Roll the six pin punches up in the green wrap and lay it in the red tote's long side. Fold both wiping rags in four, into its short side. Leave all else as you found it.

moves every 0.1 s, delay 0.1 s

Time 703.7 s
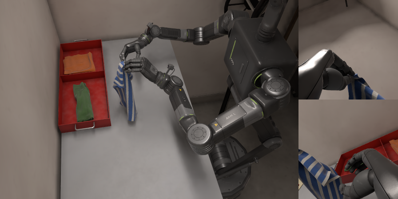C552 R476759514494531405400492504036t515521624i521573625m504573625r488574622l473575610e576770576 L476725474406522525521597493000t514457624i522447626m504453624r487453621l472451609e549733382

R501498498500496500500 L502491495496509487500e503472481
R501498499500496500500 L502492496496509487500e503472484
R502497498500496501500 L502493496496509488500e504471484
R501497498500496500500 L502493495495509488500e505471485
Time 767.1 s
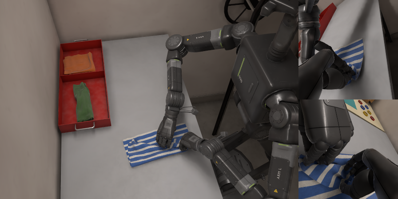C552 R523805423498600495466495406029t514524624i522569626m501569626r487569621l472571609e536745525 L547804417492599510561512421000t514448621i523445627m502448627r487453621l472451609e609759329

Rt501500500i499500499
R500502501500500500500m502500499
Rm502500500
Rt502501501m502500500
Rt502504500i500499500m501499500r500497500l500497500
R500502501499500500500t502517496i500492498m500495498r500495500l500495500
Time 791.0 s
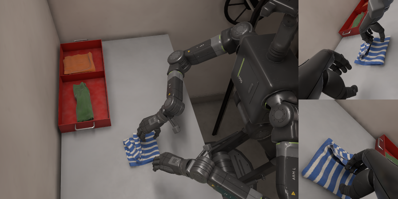C552 R502796423496600499403495477035t515522624i521572625m504572625r488573622l472575610e539755508 L520773375480597512583523449040t515481624i521426625m504426626r488425622l472423609e617733314

L516495499501498502500
L504498501
hold
hold
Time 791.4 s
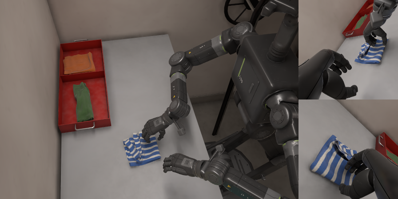C552 R505797422495600499403495478035t515522624i521572625m504572625r488573622l472575610e540757508 L526771374477597513583526451040t515481624i521426625m504426626r488425622l472423609e621728312

hold
hold
R501504501
R501510500
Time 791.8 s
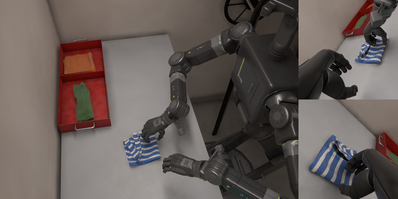C552 R505797422495600499403495478035t515522624i521572625m504572625r488573622l472575610e540757508 L525771374477597513583526451040t515481624i521426625m504426626r488425622l472423609e621728312

R501513500
R500512500
R500510501
R500508501
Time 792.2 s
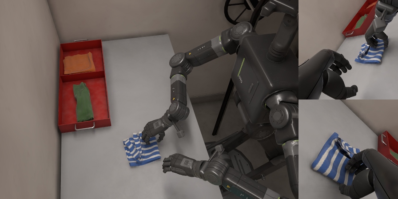C552 R505803422495600499403495478035t515522624i521572625m504572625r488573622l472575610e541759508 L525771374477597513584526451040t515481624i521426625m504426626r488425622l472423609e621728312

R501507501
R501506501
hold
R500501501
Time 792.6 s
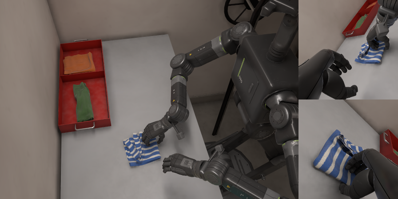C552 R505805422495600499403495478035t515522624i521572625m504572625r488573622l472575610e542760508 L525771374477597513583526451040t515481624i521426625m504426626r488425622l472423609e621728312

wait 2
Rt500505500i500496500m500496500r500495500l500496500
R499501500500500501500
R498501500i500496500m500496500r500495500l501495500
R497501500t500505500i500496500m500496500r500495500l501495500
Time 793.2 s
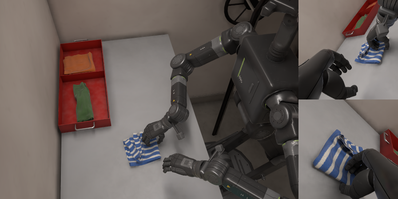C552 R505805422494600499403494478030t515524625i521569625m504569625r488568622l472571610e542760507 L526771374477597513583526451040t515481624i521426625m504426626r488425622l472423609e621728312

R497501501499500501500t500505500i500496500m500496500r500495500l500495500
R497501501t500505500i500496500m500496500r500495500l500495500
R497501501t500506500i500496500m500496500r500495500l500494500
R497502501500500501500i500496500m500496500r500495500l500494500
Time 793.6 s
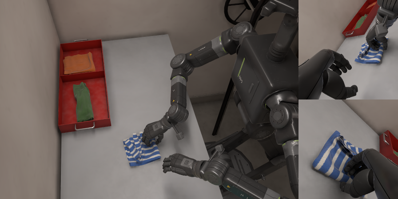C552 R504805422494600498403493478022t515527625i521564625m504564625r488563622l472565610e542760507 L526771374477597513583526451040t515481624i521426625m504426626r488425622l472423609e621728312

R497502501t500507499i500495500m500496500r500495500l500494500
R497502501t500507499i500495500m500495500r500495500l500494500
R497502501500500501500t500508499i500495500m500495500r500495500l500494500
R497502501i500495500m500495500r500495500l500494500
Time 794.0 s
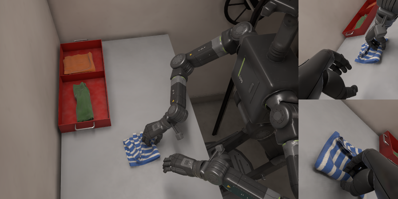C552 R503805422493600498403493478013t515531625i521559625m504559625r488556622l472558610e542760507 L526771374477597513583526451040t515481624i521426625m504426626r488425622l472423609e621728312

R497502501500500501500t500506500i500495500m500495500r500495500l500494500
Rt501506500i500494500m500495500r500495500l500494499
R499502501t501506500i500494500m500495500r500494500
Rt501508499i500494499m500495500
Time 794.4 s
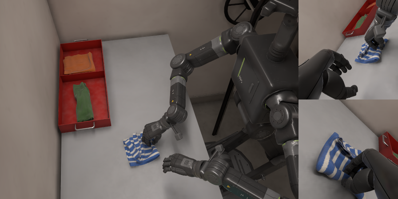C552 R502805421492600498403491477004t514535625i521554626m504554625r488550622l472550609e542759507 L526771374477597513583526451040t515481624i521426625m504426626r488425622l472423609e621728312

Rt501507499i500493498m500494500
Rt501505498m500494499
Rt502522493i499489496m501495497
Rt505537484i498482492m501491495
Rt507548474i497475488m502488493
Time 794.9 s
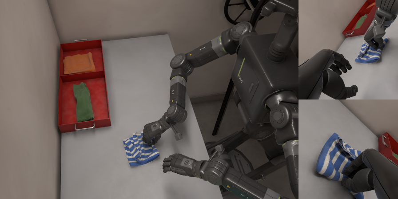C552 R501805421491600498403491477001t514535626i521551626m504551626r487547622l472549609e542759507 L525771374477597513583526451040t515481624i521426625m504426626r488425622l472423609e621728312

hold
hold
hold
hold
